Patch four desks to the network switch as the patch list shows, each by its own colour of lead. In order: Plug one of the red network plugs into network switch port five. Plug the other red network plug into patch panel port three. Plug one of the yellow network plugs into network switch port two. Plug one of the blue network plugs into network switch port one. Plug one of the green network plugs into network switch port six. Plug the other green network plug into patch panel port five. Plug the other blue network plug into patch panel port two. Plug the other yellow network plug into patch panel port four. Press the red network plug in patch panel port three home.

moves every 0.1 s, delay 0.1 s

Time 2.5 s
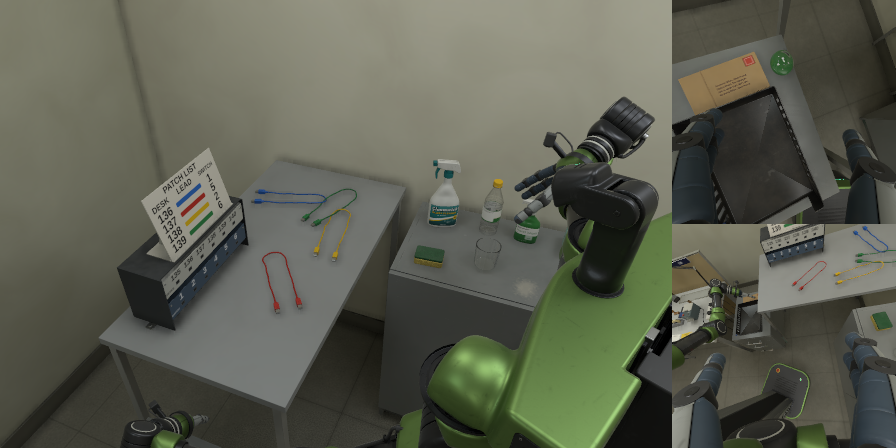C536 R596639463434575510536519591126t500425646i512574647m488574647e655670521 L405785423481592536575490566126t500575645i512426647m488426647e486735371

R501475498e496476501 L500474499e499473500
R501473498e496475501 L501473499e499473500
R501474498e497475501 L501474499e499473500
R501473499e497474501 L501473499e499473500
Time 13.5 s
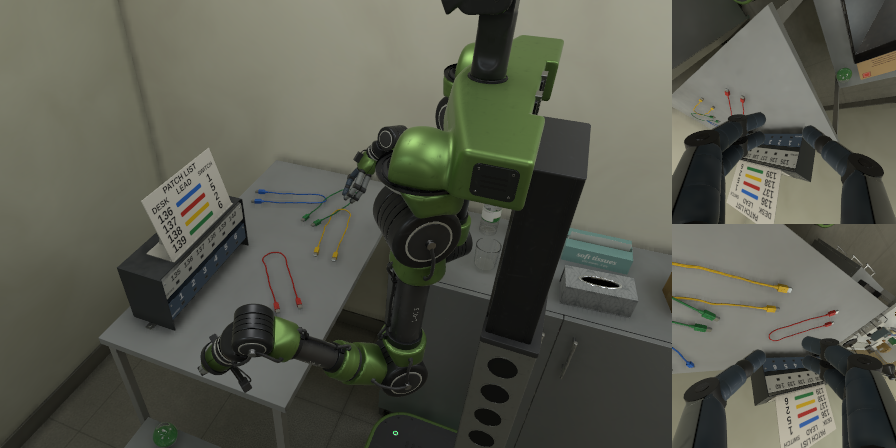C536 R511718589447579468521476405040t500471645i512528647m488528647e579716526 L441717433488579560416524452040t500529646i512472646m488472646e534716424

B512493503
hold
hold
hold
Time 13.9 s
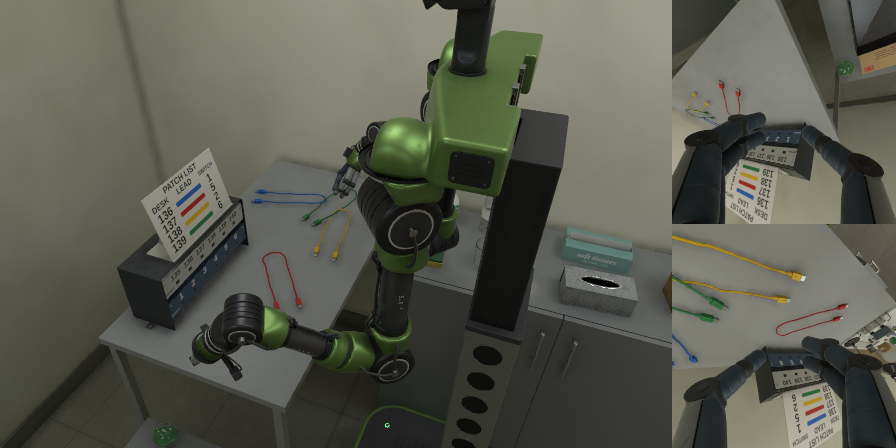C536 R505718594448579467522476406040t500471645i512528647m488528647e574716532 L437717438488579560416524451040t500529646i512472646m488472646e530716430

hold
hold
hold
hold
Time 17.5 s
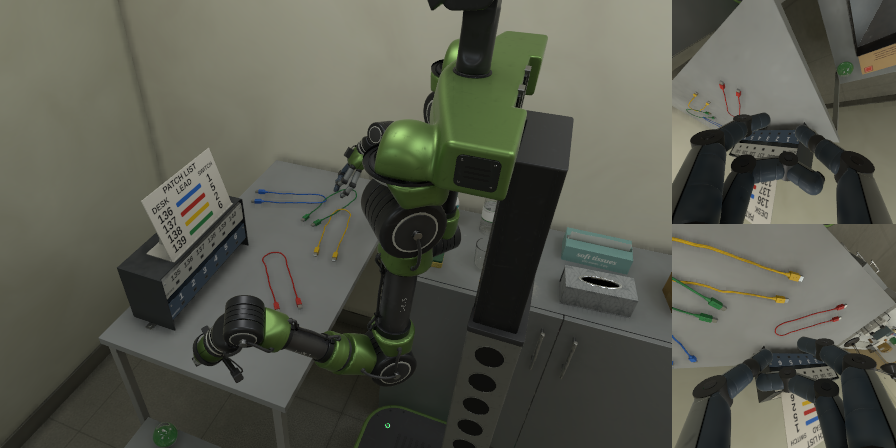C536 R506717594448579468522476405006t500478645i512523647m488481620e574716532 L438717437488579560416524451005t500521646i512477646m488522597e529716429

Rm500498492
R500501497500499500500m500499492
R495507484502494499500m500499493
R488514467504487498500m500500493
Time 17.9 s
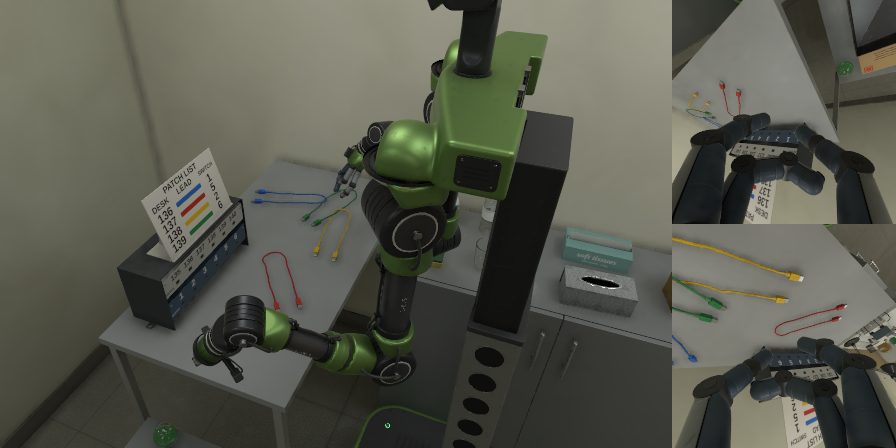C536 R505717593448579468522476406005t500479645i512523647m488478610e574716532 L438717437488579560416524451005t500521646i512477646m488522597e529716429

R481520452506481498500m500500493
R477524442507477498500m500500493
R475527438507475498500m500501493
R475528436506474498500
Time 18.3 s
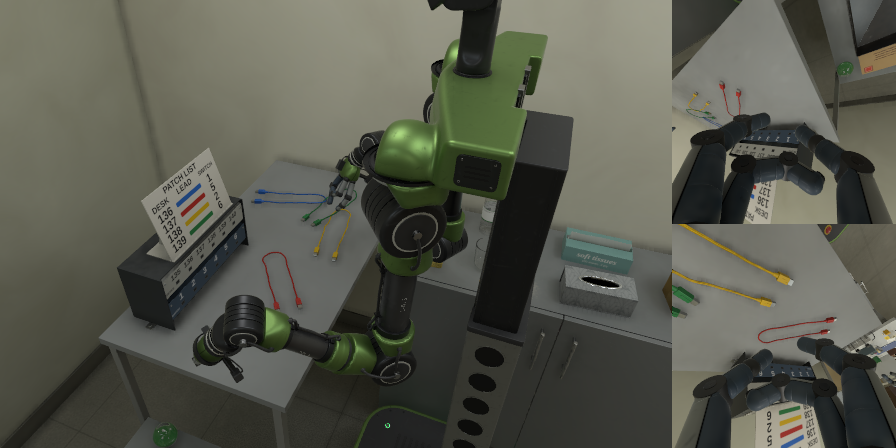C536 R500723580456582463539481410005t500479645i512523647m488478602e578716526 L438717437488579560416524451005t500521646i512477646m488522597e529716429

R475528437505474498500
R475528437503474499500
R475528437502474500500
R475528436501473500500
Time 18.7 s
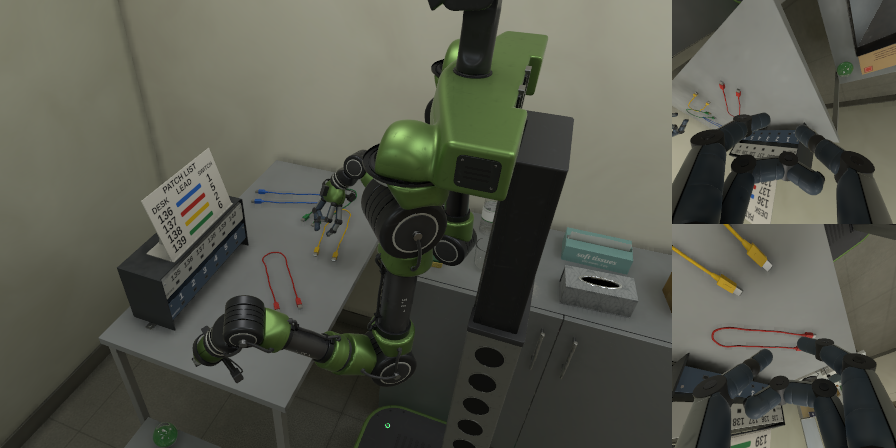C536 R491733559471586458564485424005t500479645i512523647m488479597e584716524 L438717437488579560416524451005t500521646i512477646m488522597e529716429

R474528436500473500500
R474529436499473501500
R474530437498474501500
R476531439497475502500
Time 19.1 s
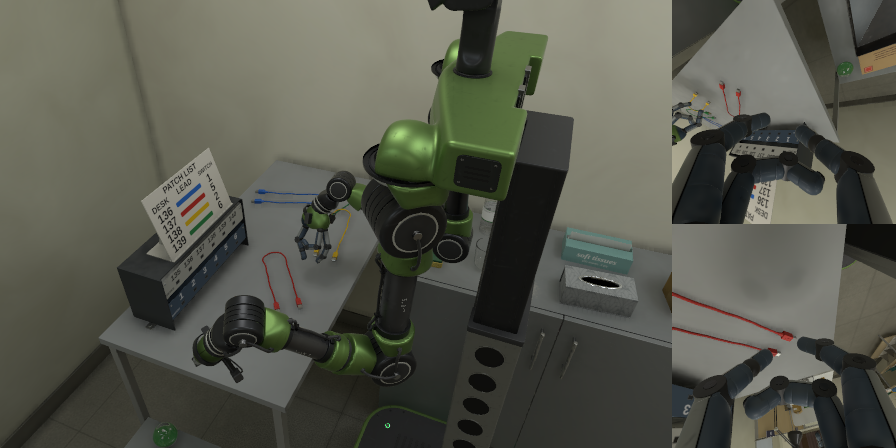C536 R482743538486587452584485448005t500479645i512523647m488479597e583716528 L438717437488579560416524451005t500521646i512477646m488522597e529716429

R481533451497480501500
R486533465497485501500
R492524480
R497513491
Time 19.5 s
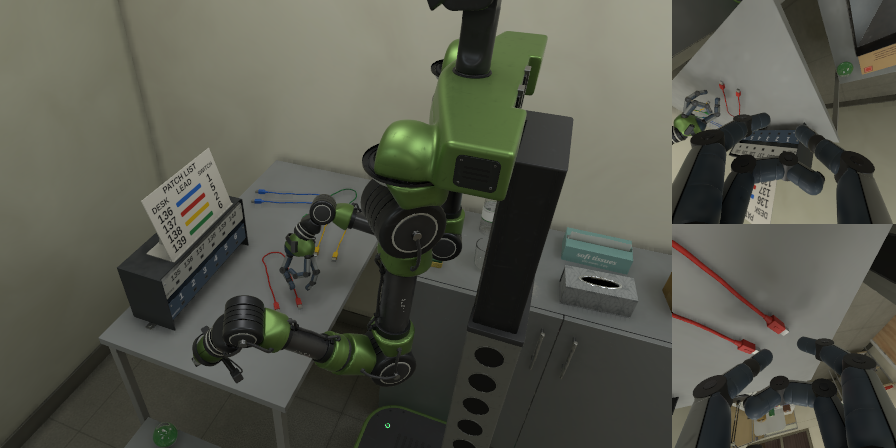C536 R475754520498585448594484471005t500479645i512523647m488479597e577716531 L438717437488579560416524451005t500521646i512477646m488522597e529716429

hold
hold
hold
R501509503
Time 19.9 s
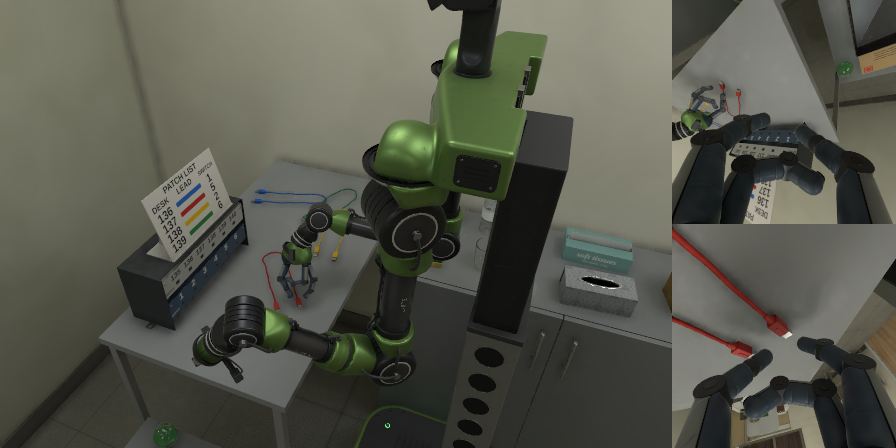C536 R474757518499585447595484474005t500479645i512523647m488479597e576716531 L438717437488579560416524451005t500521646i512477646m488522597e529716429

R502517504500501501500
R502522504
R502520502
R501513501
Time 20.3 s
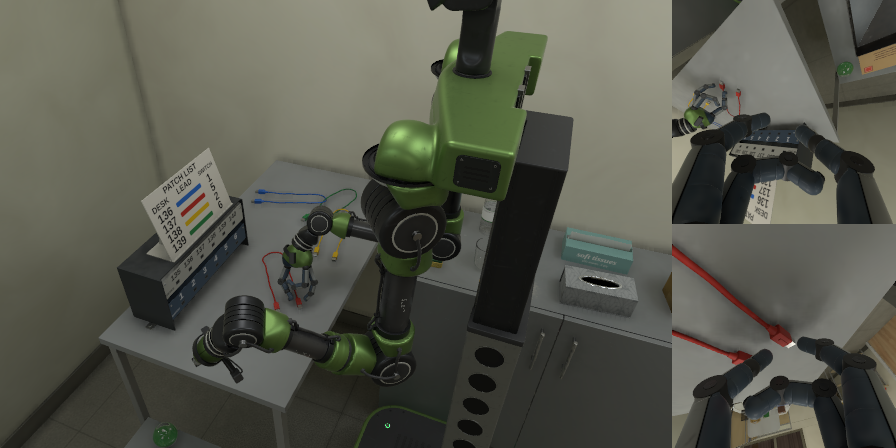C536 R474761519498585447595485473005t500479645i512523647m488479597e577716531 L438717437488579560416524451005t500521646i512477646m488522597e529716429

hold
hold
hold
Ri500490500
Ri500480493
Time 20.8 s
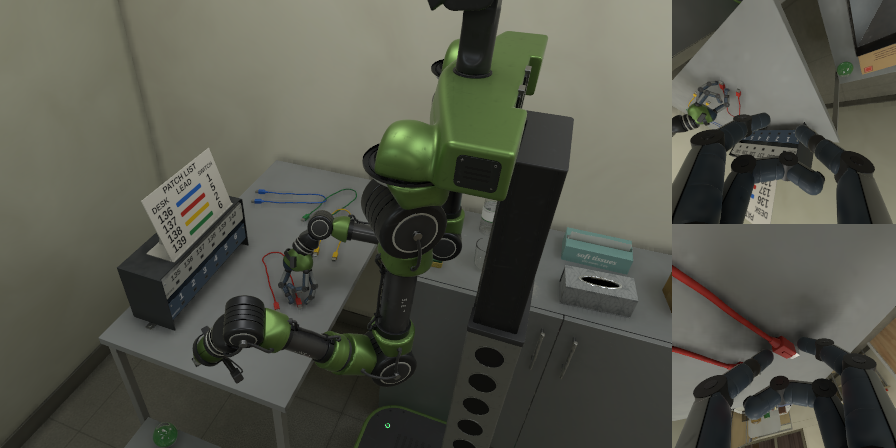C536 R474764519498585447595486473004t500480645i512523647m488479597e577716530 L438717437488579560416524451005t500521646i512477646m488522597e529716429

R502501500t500515498i500480492
Rt500519496i500481491
Ri500482490
Ri500482489
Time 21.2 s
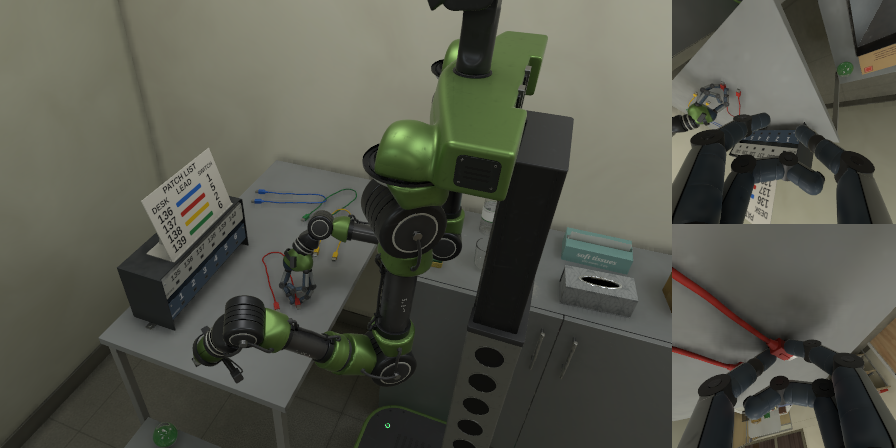C536 R474765519498585447595486473000t500485645i512510643m488479597e577716530 L438717437488579560416524451005t500521646i512477646m488522597e529716429

Rt500512496i500480489
hold
Ri500481489
hold
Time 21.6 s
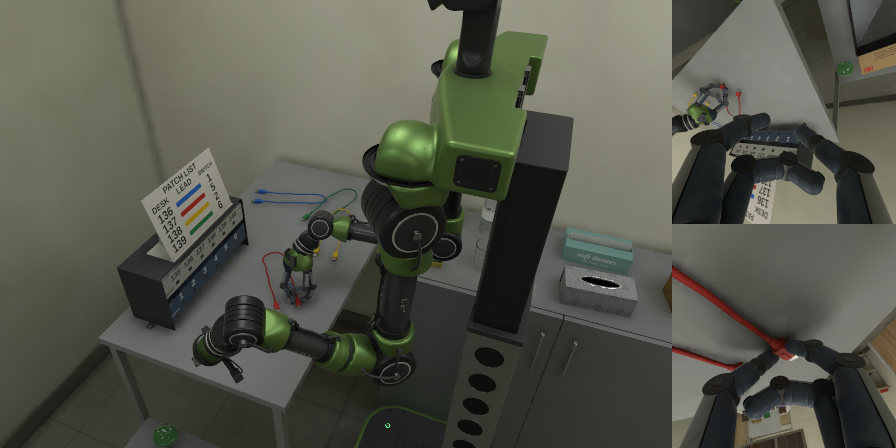C536 R474765519498585447595486473000t500486646i512510643m488479597e577716530 L438717437488579560416524451005t500521646i512477646m488522597e529716429

hold
Rt500521491i500482490
Rt500522490
Ri500481490
Rt500519491i500479489
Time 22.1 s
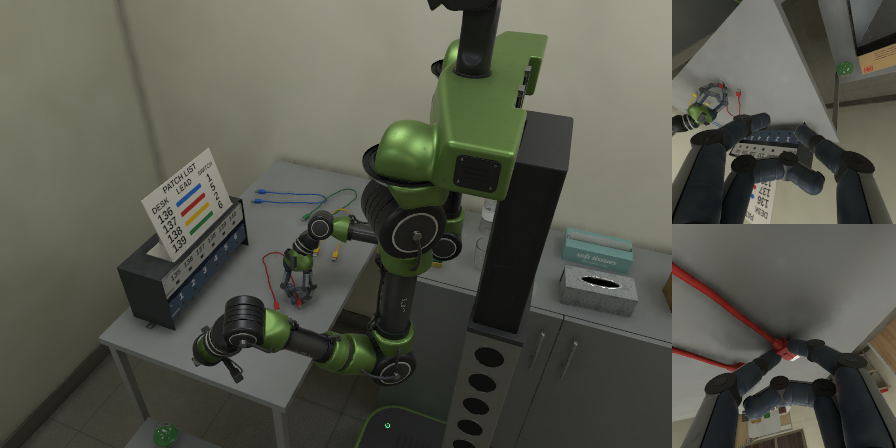C536 R474765519498585447595486473000t500489645i512513643m488479597e577716530 L438717437488579560416524451005t500521646i512477646m488522597e529716429

Ri500477488
Rt500517492
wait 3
R500485502500503500500
R497472505500507500500
